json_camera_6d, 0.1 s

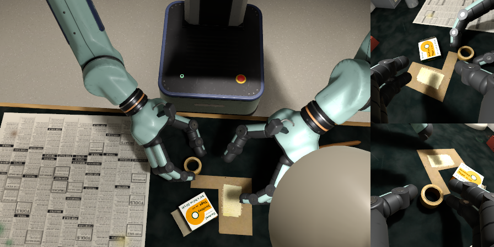R 13 87 817, 64 69 33, -47 70 -54, 50, tips 0 -37 176, 15 36 179, -15 36 179. L 115 105 730, -64 61 47, -37 -78 50, 76, tips 0 50 177, 15 -48 178, -15 -48 178. Camera 816, 0 -39 -92
{"right": {"position": [0.013, 0.087, 0.817], "rotation": [0.601, -0.190, -0.777, -0.475, 0.697, -0.538], "gripper": 0.050, "thumb": [0.000, -0.037, 0.176], "index": [0.015, 0.036, 0.179], "middle": [-0.015, 0.036, 0.179]}, "left": {"position": [0.115, 0.105, 0.730], "rotation": [-0.674, -0.149, -0.724, -0.370, -0.780, 0.504], "gripper": 0.076, "thumb": [0.000, 0.050, 0.177], "index": [0.015, -0.048, 0.178], "middle": [-0.015, -0.048, 0.178]}}

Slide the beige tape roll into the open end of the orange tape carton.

{"right": {"position": [0.013, 0.087, 0.818], "rotation": [0.601, -0.189, -0.777, -0.476, 0.696, -0.537], "gripper": 0.047, "thumb": [0.000, -0.036, 0.176], "index": [0.015, 0.033, 0.178], "middle": [-0.015, 0.033, 0.178]}, "left": {"position": [0.115, 0.105, 0.730], "rotation": [-0.674, -0.149, -0.724, -0.370, -0.780, 0.504], "gripper": 0.076, "thumb": [0.000, 0.050, 0.177], "index": [0.015, -0.049, 0.178], "middle": [-0.015, -0.049, 0.178]}}
